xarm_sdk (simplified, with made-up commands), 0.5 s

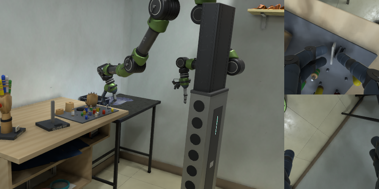R 208 -270 134, 33 -37 -87, 76 -44 48, 126, tips 0 -75 146, 12 74 147, -12 74 147. L 583 72 43, 16 7 -99, -89 -41 -17, 16, tips 0 18 145, 12 -15 147, -12 -15 147. Base. Camera -730 1457 552, 58 -79 -22, -79 -60 7
right.set_servo_cartesian([208.3, -270.1, 133.6, 151.3, 7.7, 56.1])
right.set_gripper_position(850)
right.move_thumb(0.0, -74.9, 145.6)
right.move_index(11.5, 73.7, 146.7)
right.move_middle(-11.5, 73.7, 146.7)
left.set_servo_cartesian([583.3, 71.8, 43.2, -170.1, -0.1, -65.2])
left.set_gripper_position(110)
left.move_thumb(0.0, 18.1, 145.0)
left.move_index(11.5, -15.4, 146.6)
left.move_middle(-11.5, -15.4, 146.6)
base.move(0.0, 0.0, 0.0)

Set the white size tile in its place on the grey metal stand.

right.set_servo_cartesian([208.5, -270.1, 133.6, 151.3, 7.7, 56.1])
right.move_index(11.5, 73.6, 146.8)
right.move_middle(-11.5, 73.6, 146.8)
left.set_servo_cartesian([583.6, 71.1, 35.7, -170.1, -0.2, -65.1])
left.set_gripper_position(2)
left.move_thumb(0.0, 10.4, 145.5)
left.move_index(11.5, -6.1, 146.7)
left.move_middle(-11.5, -6.1, 146.7)
base.move(-0.1, 0.0, 0.0)
